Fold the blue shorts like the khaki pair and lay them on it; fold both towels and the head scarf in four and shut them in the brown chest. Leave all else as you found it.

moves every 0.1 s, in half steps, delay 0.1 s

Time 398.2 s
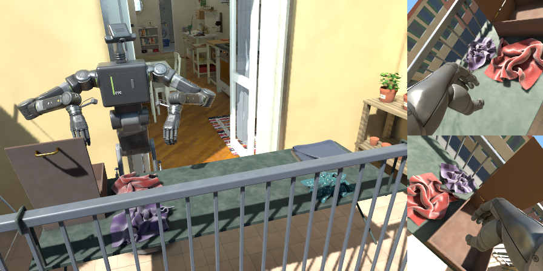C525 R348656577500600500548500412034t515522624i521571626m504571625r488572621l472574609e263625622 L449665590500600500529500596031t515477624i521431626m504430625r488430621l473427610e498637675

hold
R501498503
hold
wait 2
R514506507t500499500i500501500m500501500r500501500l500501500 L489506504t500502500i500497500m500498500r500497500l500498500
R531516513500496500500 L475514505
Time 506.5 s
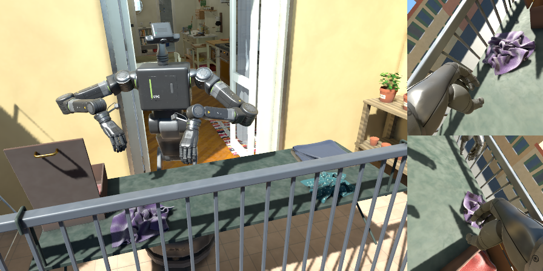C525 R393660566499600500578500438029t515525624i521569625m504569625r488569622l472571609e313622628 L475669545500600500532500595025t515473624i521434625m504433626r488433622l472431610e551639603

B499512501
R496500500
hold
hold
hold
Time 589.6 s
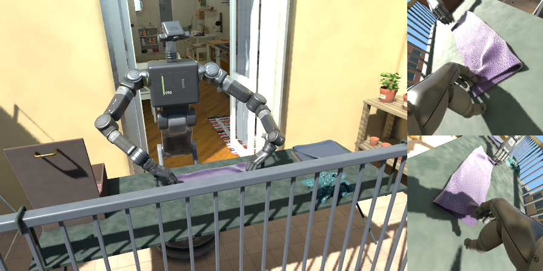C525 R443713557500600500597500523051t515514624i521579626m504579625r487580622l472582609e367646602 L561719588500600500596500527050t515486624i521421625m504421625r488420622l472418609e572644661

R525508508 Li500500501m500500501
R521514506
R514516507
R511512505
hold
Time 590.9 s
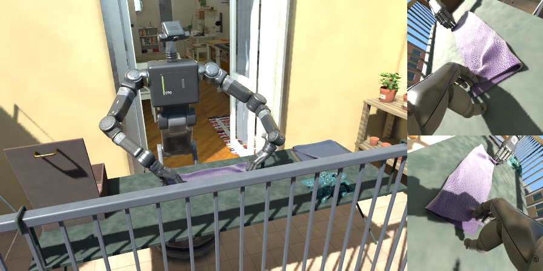C525 R448717559500600499597500523051t515514624i521579626m504579625r487580622l472582609e372648601 L561719588500600500596500527050t515486624i521421625m504421626r488420622l472418609e573644661

hold
L496500503
R497500501 Lm500499500
Li500499500
hold
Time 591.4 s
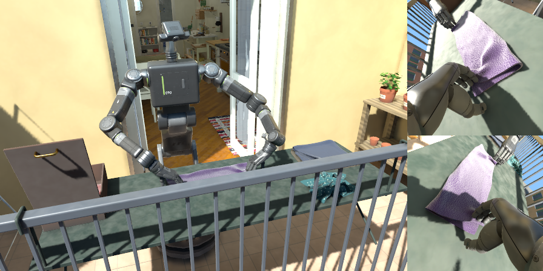C525 R448717559500600500597500523051t515514624i521579626m504579625r487580622l472582609e372648602 L561719588500600500596500527051t515486624i521420625m504420626r488420622l472418609e573644661

R499500502 Li499499500
hold
Ri499501499
R497500501 Lm500500499
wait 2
R499498502
Ri501500501 Li500499500m500500501
R495500502 L499502502
R489500499 L504500502
R487500500 L505500503
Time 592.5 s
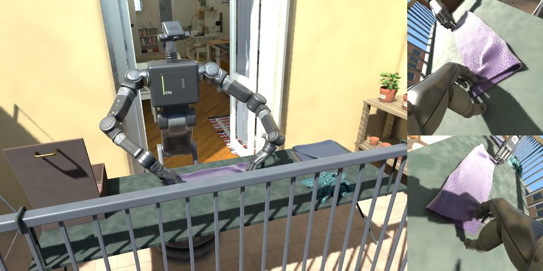C525 R448718559500600499597500523051t515514624i521580626m504579625r487580622l472582609e372648602 L561719588500600500596500527051t515486624i521420625m504420625r488420622l472418609e572644661

R487500500i500499500m500500501 L507500504
R487502500 L507500504
R487500500m500500501 L507502504i501502501
R484500501i499498499 L507500504i501503501
R486502502 L507500504i501505501
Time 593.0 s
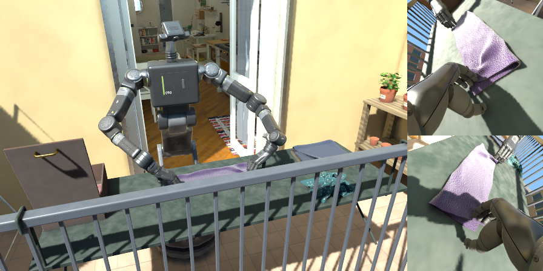C525 R445718558500600499597500523052t515514624i521581626m504581626r487580622l472582609e370648603 L562719588499600500596501527053t515486624i521416626m504420626r488420622l472418609e573644661

R487502500 L509502504i500507500
R487500500m500499499 L509502504
R485500499 L509500504i499509499
R487502500 L509500504
R487500500m500498500 L511502505i500508499
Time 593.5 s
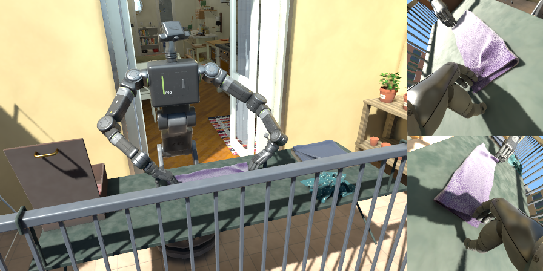C525 R442718558500600499597500523052t515514624i520580625m504581625r487580622l472582609e368648603 L564719589499600500596501527051t515486624i521419626m504420626r488420622l472418609e573644661

R487500500i501499500 L512502504i500506499
R487498500 L509500504
R491498500i500500501m500501500 L507500504
R494498499m500501500
Ri500501500 Li500502500m500499500
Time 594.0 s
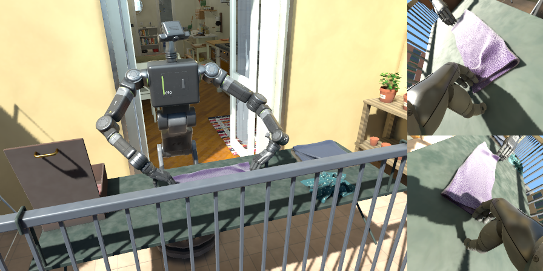C525 R439719558500600500597500523051t515514624i521579625m504579625r487580622l472582609e367648604 L566719590499600500596501527049t515486624i521423625m504421625r488420622l472418609e573644661

hold
Li500501501
hold
R499490502t500496500i500504500m500504500r500505500l500502500 L499492502i500500501
R501474503 L499480502499498497500m500499500
R504454504m500504500r500504500 L501462503499494497500i500499500
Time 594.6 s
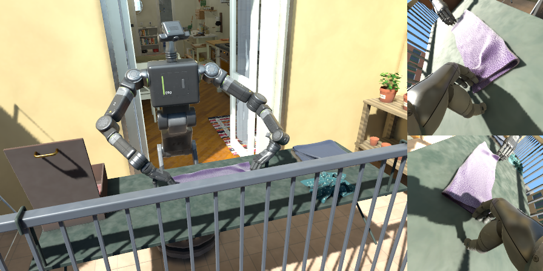C525 R439718558500600500597500523055t515512624i521582625m504582625r487582622l472584609e366647604 L567718590500600500596500527049t515486624i521423626m504420625r488420622l472418609e574643662

R511436510502500501500l500502500 L504440504499488497500i500499500
R524432519 L505430507500484500500i500498500
R543440526l500502500 L507432508500480500500
R557454533 L506442510500478500500
R567464536 L508450511500480500500
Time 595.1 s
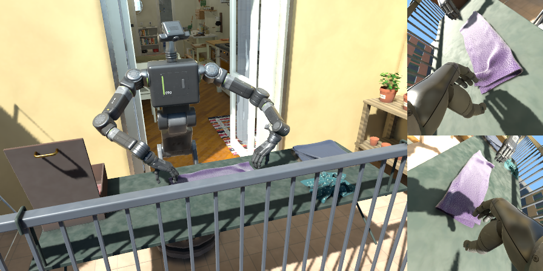C525 R445704562500600500597500523059t515510624i521584625m504584625r487585622l472586609e365644601 L568704591501600500592499538051t515486624i521421626m504420625r488420622l472418609e580636671

R571470537e528496485 L507458513500482500500
R571478537e532498485 L507462513500482500500
R572484536e538502486 L506464514500482500500
R572488536e544506488 L505462512499482502500
R573494537 L504464513500482500500
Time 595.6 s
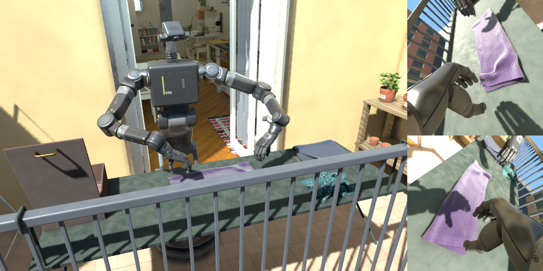C525 R463698570499600500597500523059t515510624i521584625m504584625r487585622l472587609e374644598 L571695594501600500585499553051t515486624i521421626m504420625r488420622l472418609e584629678

R576498536 L505464512500482500500
R575502533 L505466512500484500500
R573504532 L505466512500484500500
R573508532 L504468511498484499500
R573512532 L504470511498484499500
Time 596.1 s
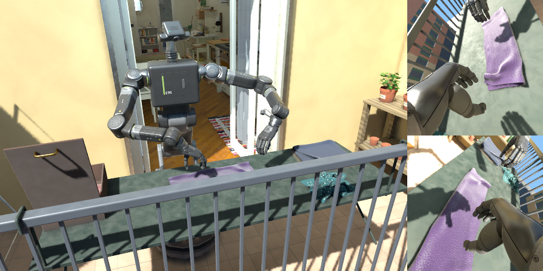C525 R482699578499600501597500523059t515510624i521584625m504584625r487585622l472587609e389647596 L572687596501600500576499565051t515486624i521421626m504420625r488420622l472418609e586621685

R573516532 L504474511500484500500
R572518529 L502474510500486500500
R565520526 L500480509500488500500
R550518520 L499484506500490500500
R530512512 L500490504500492500500
